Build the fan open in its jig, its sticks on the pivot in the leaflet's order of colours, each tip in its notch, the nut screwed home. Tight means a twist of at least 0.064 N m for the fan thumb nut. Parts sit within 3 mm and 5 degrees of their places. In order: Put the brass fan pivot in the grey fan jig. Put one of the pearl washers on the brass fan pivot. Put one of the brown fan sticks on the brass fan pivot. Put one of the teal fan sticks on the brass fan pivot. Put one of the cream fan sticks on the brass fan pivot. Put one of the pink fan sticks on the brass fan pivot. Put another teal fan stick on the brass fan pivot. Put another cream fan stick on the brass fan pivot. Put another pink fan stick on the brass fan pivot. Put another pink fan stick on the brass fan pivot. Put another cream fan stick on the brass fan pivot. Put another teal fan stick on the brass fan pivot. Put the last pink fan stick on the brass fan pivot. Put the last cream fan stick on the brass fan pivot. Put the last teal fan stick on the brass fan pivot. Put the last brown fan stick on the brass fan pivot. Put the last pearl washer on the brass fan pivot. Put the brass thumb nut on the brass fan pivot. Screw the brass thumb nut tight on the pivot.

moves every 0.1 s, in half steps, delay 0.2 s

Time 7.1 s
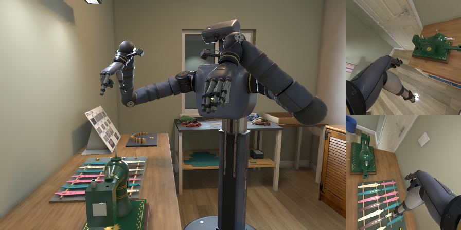C509 R435511490500600500440500420072t515488623i515605624m506544578r490539570l479538564e439524559 L532519416500600500560500580096t515512623i521394624m504394625r487393622l472396602e605523419

hold
hold
hold
hold
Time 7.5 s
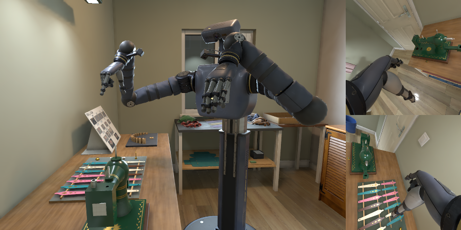C509 R435511490500600500440500420072t515488623i515605624m506544574r490540566l479539560e439524559 L532519416500600500560500580096t515512623i521394624m504394625r487393622l472396602e605523419

R501508507t500506502i500488502 L502506493497500503500
R503518516t500512501i500483498e498502538 L506514482495500504500e534500500
R504534530498502501500i500485496e498498575 L511528467491500508500e565494500
R506550545t500510499i500488487e504506598 L518542453485500510500e590496505
R509566558497502500500t500509495i501488485 L526558444482500513500e601512517
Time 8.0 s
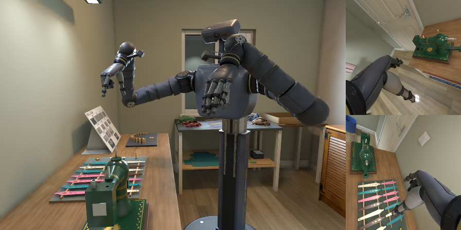C509 R435513491500600500440500420060t515494625i515594625m506544574r490540566l479539560e439525563 L532521414499600498560502580096t515512623i521394624m504394625r487393622l472396602e608523419

R510572565496502501500t500511488i501489488 L535568439482500515500
R509568560497504503500t500512484i501490495 L543576443482500515500
R508558550t500510487i501490499 L551578452482500515500
R507542533t501511493i501488500 L557582462483500514500
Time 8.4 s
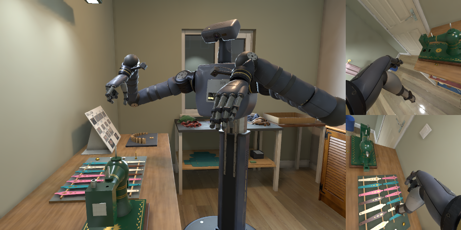C509 R437527503499600498438497421037t516508620i516576609m506544574r490540566l479539560e442527587 L537533402490599486560517579096t515512623i521394624m504394625r487393622l472396602e629526422

R504526520500500500500t502510498i501495500 L563582473485500513500
R501512510t502511499i501495500 L568580482485498513500
L571578495483498511500
Rt500507500 L576574509485500510500
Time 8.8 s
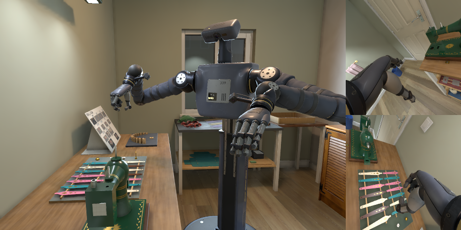C509 R438536511498600497437496422017t517522607i518564608m506544574r490540566l479539560e448527602 L549550393480594474557533575096t515512623i521394624m504394625r487393622l472396602e652527433

Rt499497499i500497499 L579570520488500510500
Rt500498500i500499500 L580564527488500510500
Rt500501500 L578558537486500509500
L578550549485500510500
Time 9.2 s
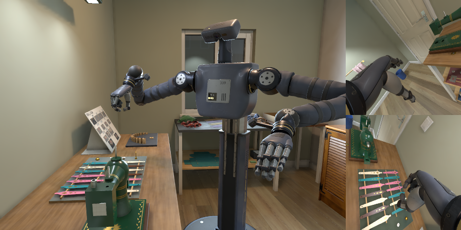C509 R438536511498600497437496422007t517530606i518562608m506544574r490540566l479539560e448527603 L565566393473589463553546571096t515512623i521394624m504394625r487393622l472396602e669515444

Rt500502500 L579538559485500513500
Rt500502499i500497499m500500499r500500499l500500499 L576524569485502513500
Rt500501500i499500500m500500501r499500500l500499500 L573512574483500514500
Rt500501500i500501500m500500501 L564500569483500514500
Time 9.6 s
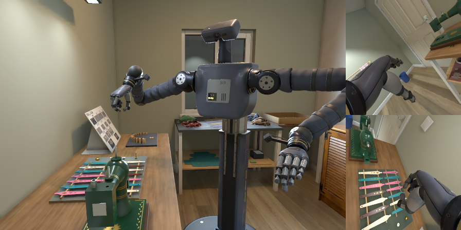C509 R438536511498600497437496422007t517531606i518561608m506544574r490540566l479539560e448527603 L582576403466582454549557565096t515512623i521394624m504394625r487393622l472396602e671499446

Rm500500501 L550494560486500512500
L533492543489500509500
L519494526492498506500
Rl500501500 L509496511
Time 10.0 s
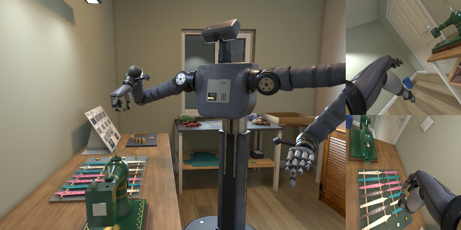C509 R438536511498600497437496422005t517532606i518562608m506544575r490540566l478539560e448527603 L596577418458573445544569558096t515512623i521394624m504394625r487393622l472396602e671494445

L503498503
hold
Rl501500500
hold
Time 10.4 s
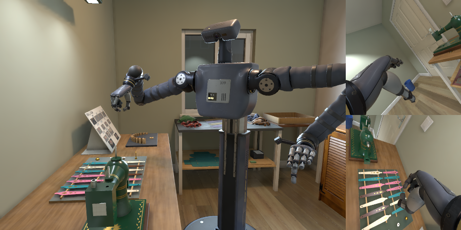C509 R438536511498600497437496422005t517532606i518562608m506544575r490540566l478539560e448527603 L598576422457570443542572556096t515512623i521394624m504394625r487393622l472396602e671495445

Re501528483
Re506560461 Le504500505
Re510572450
Re513568444
Re515564440
